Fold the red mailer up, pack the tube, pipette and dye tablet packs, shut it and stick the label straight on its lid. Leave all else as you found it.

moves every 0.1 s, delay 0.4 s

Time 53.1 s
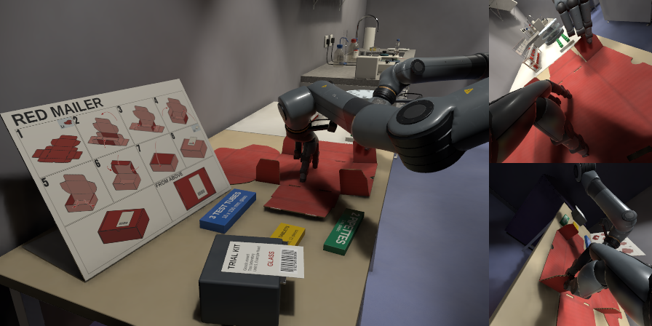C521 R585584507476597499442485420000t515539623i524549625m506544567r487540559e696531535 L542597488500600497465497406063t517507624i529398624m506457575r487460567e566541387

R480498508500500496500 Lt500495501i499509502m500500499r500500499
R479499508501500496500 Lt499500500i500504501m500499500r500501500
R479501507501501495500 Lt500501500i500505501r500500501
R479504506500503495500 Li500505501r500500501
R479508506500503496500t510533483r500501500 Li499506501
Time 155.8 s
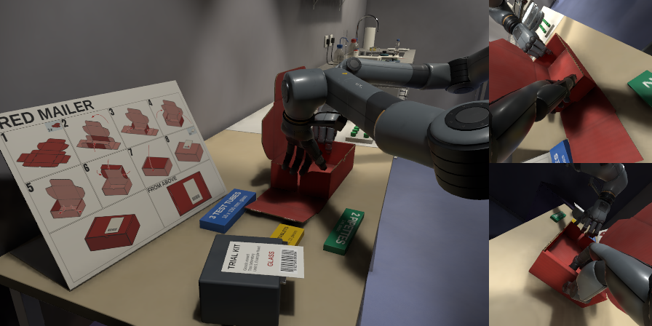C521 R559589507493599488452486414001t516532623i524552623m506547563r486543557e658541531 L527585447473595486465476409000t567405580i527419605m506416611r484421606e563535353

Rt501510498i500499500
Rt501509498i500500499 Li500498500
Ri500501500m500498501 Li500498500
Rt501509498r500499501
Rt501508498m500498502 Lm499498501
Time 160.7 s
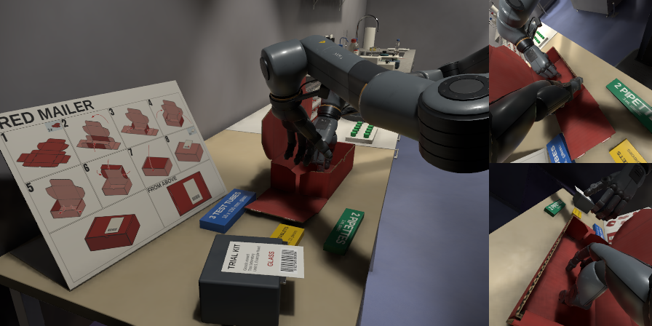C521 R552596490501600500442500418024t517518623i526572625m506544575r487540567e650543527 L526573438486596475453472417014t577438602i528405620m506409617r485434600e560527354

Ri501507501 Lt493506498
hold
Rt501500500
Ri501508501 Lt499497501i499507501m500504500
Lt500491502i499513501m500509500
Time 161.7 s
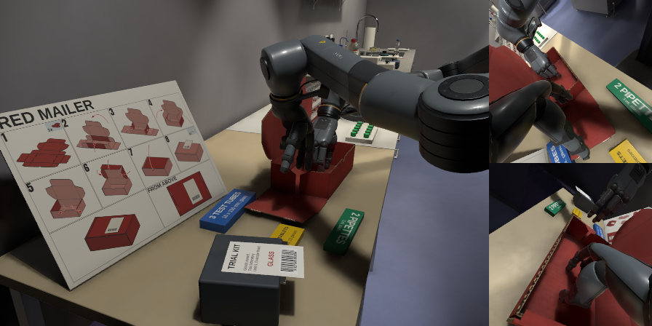C521 R552596490501600500442500418023t517519624i526573625m506544575r487540567e650543527 L526573438486596475453472417085t517505624i528406625m506402624r487460567e560527354

Lt500489500i499512500m500512500
Rt501499500 Lt500489500i500505500m500512500
Lt500490500i500505500m500505500
Lt500491500m500505500
Ri501510501 Lt500498500i500504500
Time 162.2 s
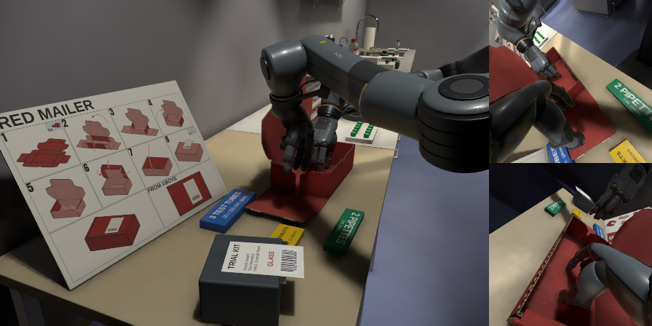C521 R552596490501600500442500418023t517519624i526573625m506544575r487540567e650543527 L526573438486596475453472417050t517489624i526425625m506420625r487460567e560527354

Lt501488497i499508498m500509498r500500498
Lt500499500i500501500m500501500r500501500
R501513501 Lt500490498i500503499m500504499r500500499
Ri501510502 Lt499503501i500496501m500497501r500500501
hold
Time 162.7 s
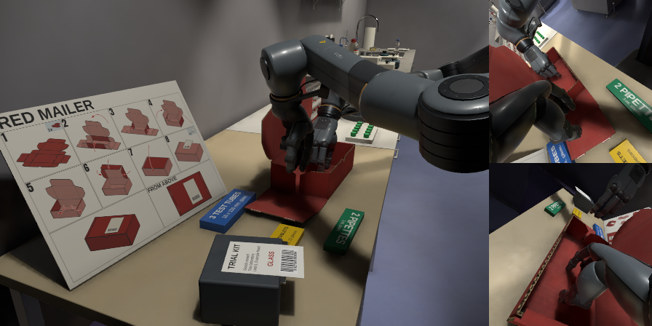C521 R552596490501600500442500418023t517519623i526573625m506544575r487540567e650543527 L526573438486596475453472417029t517477623i525432624m506430624r487460566e560527354

Rt501498501
Ri501511501
hold
hold
Rt501497500
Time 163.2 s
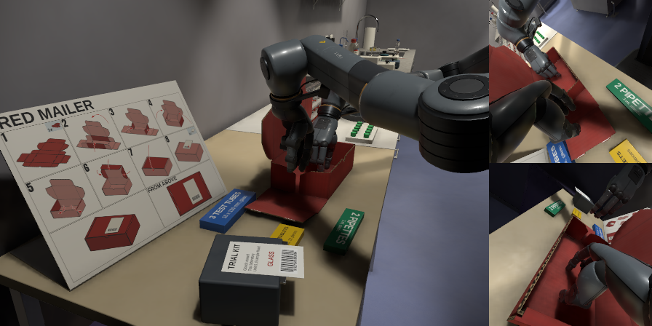C521 R552596490500600499442499418023t517519623i526573625m506544575r487540567e650543527 L526573438486596475453472417029t517476623i526431625m506430624r487460567e560527354

hold
Ri501511500
Rt501497500 L496503499501500498500
L488507493508500495500e503501491
L480512487515499492500
Rt501496501i501510501 L477516482518499490500
L478518482518500489500
Rt500496501 L481520484518500489500
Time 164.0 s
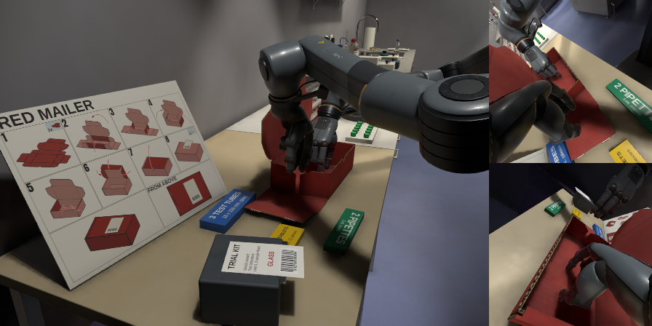C521 R552596491500600499442500418023t517520623i526575625m506544575r487540567e650543527 L525574437489597480452477415029t517476623i526430625m506430624r487460567e560528353

Rt500496501 L484523485518500490500
L486525484518500490500
Rt500495501 L488523486517500491500
L492515492510499495500
hold
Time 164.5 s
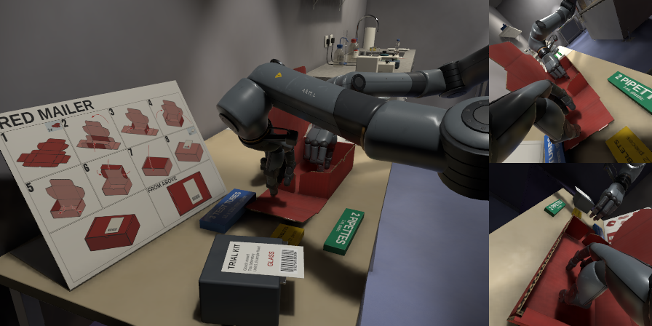C521 R552596490501600500442500418023t517519623i526575625m506544575r487540567e650543527 L516584429509599513452516414029t517476623i526430625m506430624r487460567e565535349

Ri501509501
hold
hold
Rt499495500 L499503501
Ri501508501 L501510503
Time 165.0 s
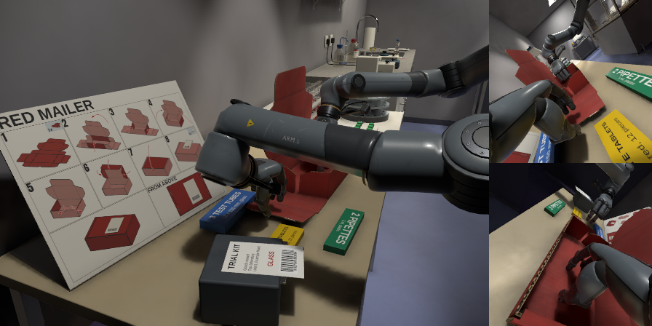C521 R552596490501600500442500418024t517519624i526575625m506544575r487540567e650543527 L514590426517594529454534418029t517476623i526430625m506430624r487460567e566538351

L504518504
L504518506
L503514507
L503508510
Ri501508501 L505505511500500499500t500500501
L504502510501500498500m500501500
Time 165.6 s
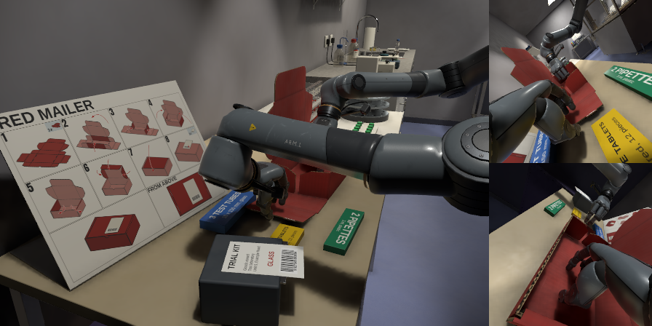C521 R552596490500600499442500419024t517518623i526575625m506544575r487540567e650543527 L516594427517594529454533418029t517476623i526430625m506430624r487460567e567541352

L502498507502500498500t500501500i500503500m500503500
Ri501508501 L501494506502500498500t500497500i500502500m500501500
Rt499496501 L500491505502500499500t501490498i500505499m500503499r500500498
Ri501508501 L500492505502500499500t502479494i499508497m500507497r500500497
L501495505502500498500t502479493i499509497m500509496r500500497
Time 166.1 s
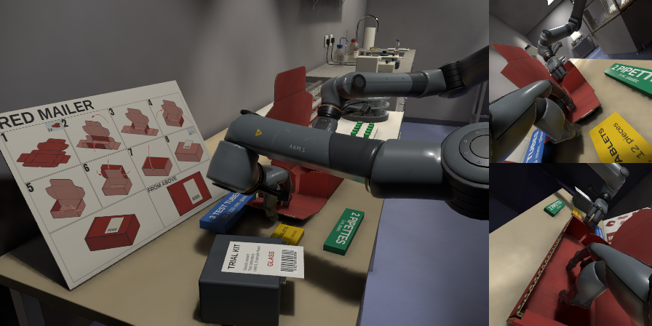C521 R552596490500600499442500419025t517518623i526575625m506544575r487540567e650543527 L518595431517594529454534418029t517476624i526430625m506430624r487460567e567542352

Ri501507501 L500497505502500498500t502478491i499510497m500510496r500500497
L500499504502500499500t502483492i499508497m500507497r500500497
L499501503503500499500t502486494r500500497
Rt498496500 L498502501503500498500t502484494i499512497m500510497r500500497
Lm500510497r500500497
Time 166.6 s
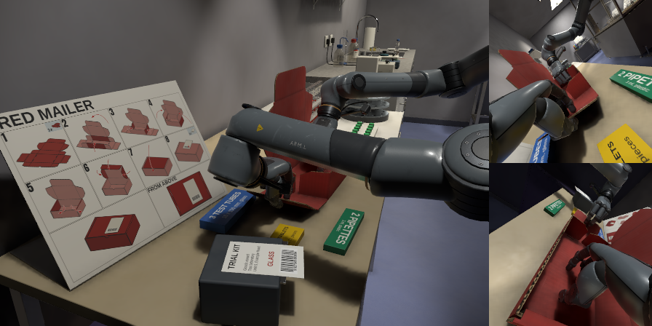C521 R552596490501600500442500419024t517519624i526575625m506544575r487540567e650543527 L519591433520592533455538419004t518459619i525439622m506439621r487460564e568542352

L499502502499500500500t502483493i499513496m500511496
L502498507495500503500t503481491i499514495m500512495r500499498e497494495
L504495513490500505500t503480491i499514495m500512495
L507494517485500507500i499514495r500499499
L509495520482500509500r500499499
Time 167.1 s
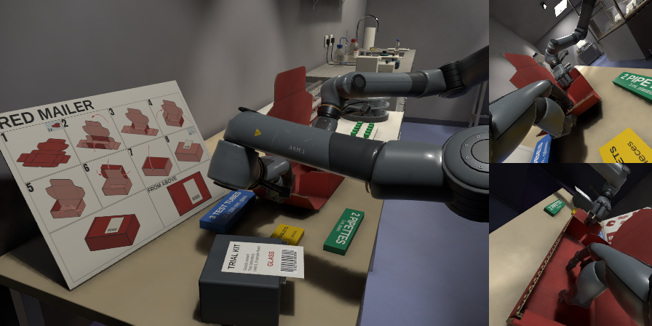C521 R552596490500600499442500419024t517518624i526574625m506544575r487540567e650543527 L520590433521591537456542421000t518457620i525441623m506440622r487460559e568542353

L509498521481500511500t503479491i499514495m500512495r500499499
L509501521480500511500
L509504520480500511500
Rt498497500i501507500 L509506519482500510500t504481491i499515493m500513493r500499500
L506505514488500506500
